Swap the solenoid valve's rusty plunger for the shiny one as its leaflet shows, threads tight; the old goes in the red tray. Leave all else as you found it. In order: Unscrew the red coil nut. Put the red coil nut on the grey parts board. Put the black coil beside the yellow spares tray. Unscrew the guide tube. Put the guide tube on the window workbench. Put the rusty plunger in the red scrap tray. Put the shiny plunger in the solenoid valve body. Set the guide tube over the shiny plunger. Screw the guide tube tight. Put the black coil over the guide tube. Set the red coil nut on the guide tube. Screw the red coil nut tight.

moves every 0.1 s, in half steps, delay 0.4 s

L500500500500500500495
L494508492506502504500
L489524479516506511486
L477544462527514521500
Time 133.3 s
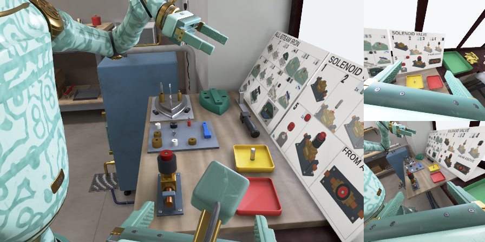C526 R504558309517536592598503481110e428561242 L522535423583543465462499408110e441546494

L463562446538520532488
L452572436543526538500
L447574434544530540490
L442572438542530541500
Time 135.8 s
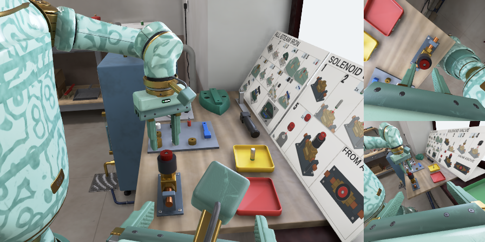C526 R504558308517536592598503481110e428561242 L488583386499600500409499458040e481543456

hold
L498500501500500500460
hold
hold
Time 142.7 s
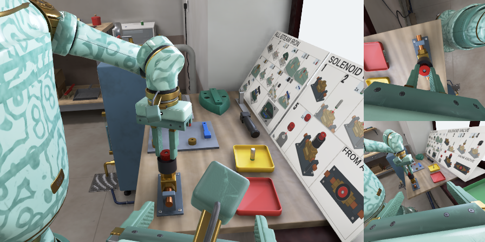C526 R504558309517536592598503481110e428561242 L489589386499600500407499536025e477554454

L500500500503384501500e512468508
L500500500503382501500
L500500500503382501500
L500500500501382502500e508470503
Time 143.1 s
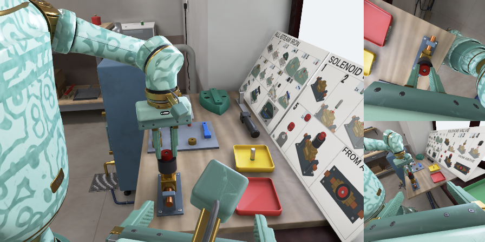C526 R504558309517536592598503481110e428561242 L489589386500600500402500479025e478549456

L501500502501380502500
L503500501501382502500
L503500501502382504500
L503500501503380503500e508472499
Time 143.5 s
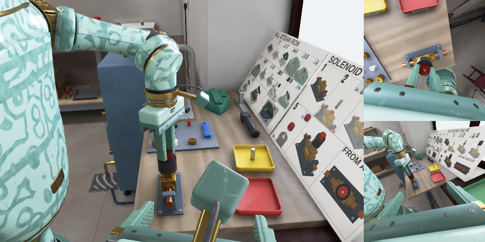C526 R504558309517536592598503481110e428561242 L489588386500600499465500406025e481542457

L501500502503382501500
L501500502503382501500
L501500502503382501500
L501500502503382501500
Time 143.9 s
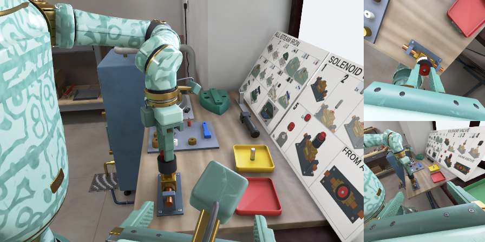C526 R504558309517536592598503481110e427561242 L489588386500600499551499414025e482535458

L501500502503382503500e507472495
L501500502503382503500
L501500502502382504500
L501500502501380502500
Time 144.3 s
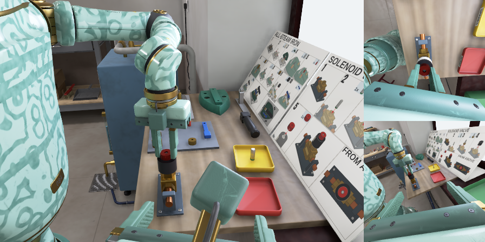C526 R504558309517536592598503481110e428561242 L489588386501600499599499485025e483529458

L501500502501382502500
L501500502501382502500e502474495
L501500502501382502500
L501500502501386502500
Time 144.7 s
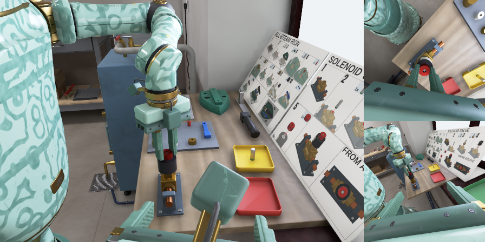C526 R504558308517536592598503481110e428561242 L489588386501600500573500568025e485522457

L501500502501412502500
L501500502501448502500
L501500502501474502500
hold
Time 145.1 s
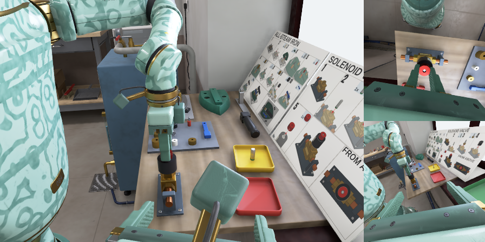C526 R504558309517536592598503481110e428561242 L489588386501600500494500600025e485516456

hold
L501500502501502502512
hold
hold
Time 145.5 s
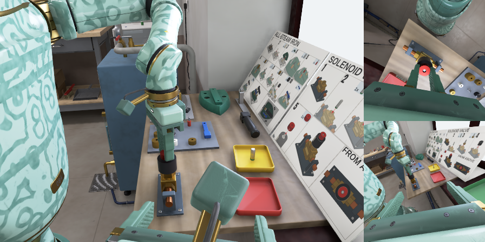C526 R504558308517536592598503481110e428561242 L489588386500600500460500591025e485512455

hold
L497498499502508499500
L497500499499550498500
L498500501497594499500e498530510
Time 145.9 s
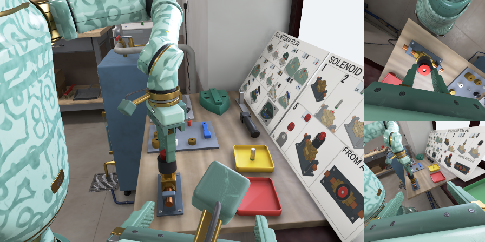C526 R504558309517536592598503481110e428561242 L489588386500600500460500592037e485512455

L498500501500616500500
L500498500500618500500
L499498498497618499500
L498500501497618499500e495536509
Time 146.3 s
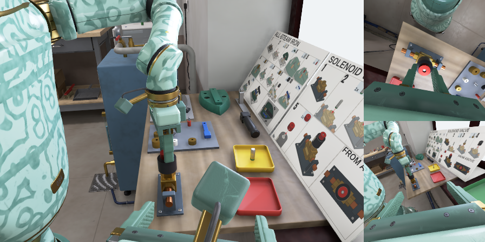C526 R504558308517536592598503481110e428561242 L489588386500600500484500599037e485513455

L500500500499618498500
L500500500499618498500
L500500500499616498500
L498500501499618498500e494534502
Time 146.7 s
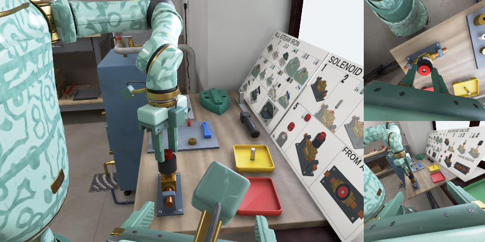C526 R504558308517536592598503481110e428561242 L489588386500600500567500574037e485519456

L498500501500618500500
L498500501500618500500
L500500500499618498500
L500500500497618499500
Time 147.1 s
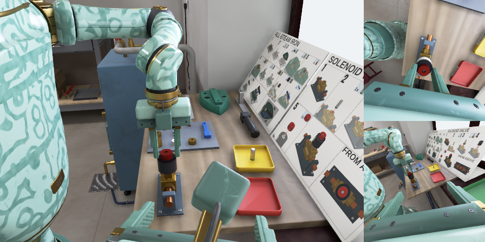C526 R504558308517536592598503481110e428561242 L489588386500600500600500495037e484526458

L500500500497618499500e491536500
L498500501499618498500
L498500501499618498500
L497498499497618499500e491534495
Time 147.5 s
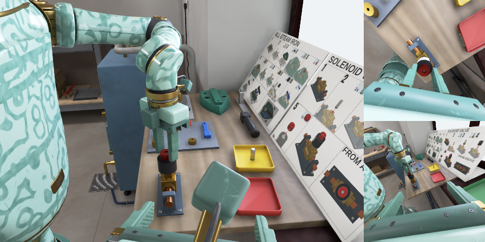C526 R504558309517536592598503481110e428561242 L489588386500600500559500419037e483532458

L499498498497618499500
L500500500499618498500
L500500500499618498500
L498500501497618499500e488536492
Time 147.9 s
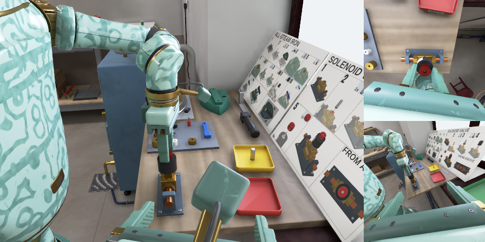C526 R504558309517536592598503481110e428561242 L489588386500600500474500404037e481539458

L498500501497618499500
L498500501499612498500e488534488
L500500500500584500500
L500500500500554500463
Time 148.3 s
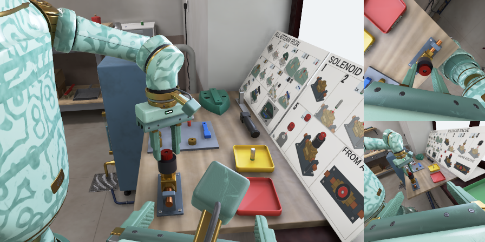C526 R504558309517536592598503481110e428561242 L489588386500600500409500460037e479546456

L498500501500526500500
hold
L500500500
L500500500500490500500
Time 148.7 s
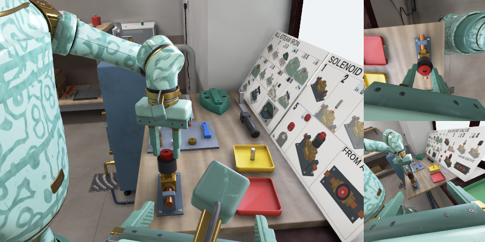C526 R504558309517536592598503481110e428561242 L489588386499600500405499530031e477553454

L500500500502450499500
L500500500502406499500e510476509
L500500500502386499500
L500500500503382501500
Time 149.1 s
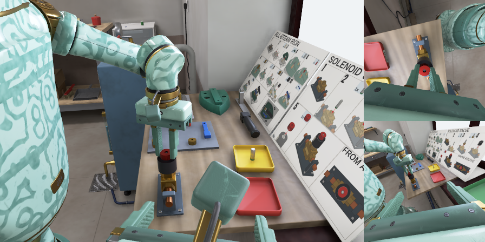C526 R504558309517536592598503481110e428561242 L489588386499600500407499536025e477554454

L500500500503380501500e509466507
L500500500503382501500
L500500500503380501500
L500500500503382501500
